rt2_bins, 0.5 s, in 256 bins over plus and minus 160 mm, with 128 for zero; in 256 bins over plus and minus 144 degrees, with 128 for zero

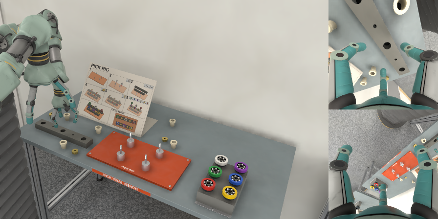R 382 14 446, 0 0 -100, 0 100 0, 142, tips 0 -82 147, 71 41 147, -71 41 147. L 175 436 86, 0 0 -100, -25 -97 0, 88, tips 0 52 146, 45 -26 146, -45 -26 146. Base. Camera 912 -731 971, -17 84 -52, 97 24 6

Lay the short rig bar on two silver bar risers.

0 128 128 128 128 128 128 0 128 128 128 128 128 128 128 128 128 128 129 120 128 128 129 97 128 128 128 128 128 128 128 128 128 128 128 128
